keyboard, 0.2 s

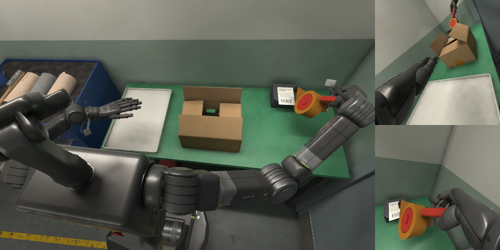R 473 659 483, -7 90 42, 79 -21 57, 12, tips 10 29 123, 30 55 124, 4 58 124, -11 36 109, -15 27 81. L -388 786 552, 36 92 16, -85 40 -36, 30, tips 56 -104 74, 27 -143 97, 4 -154 102, -17 -145 97, -40 -122 85. Base. Camera 945, -10 84 53, 99 12 0

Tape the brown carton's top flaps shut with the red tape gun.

R> a20 r13 w4 k1 q10 l4 x12 L> d35 r4 w2 k1 q4 l3 x1
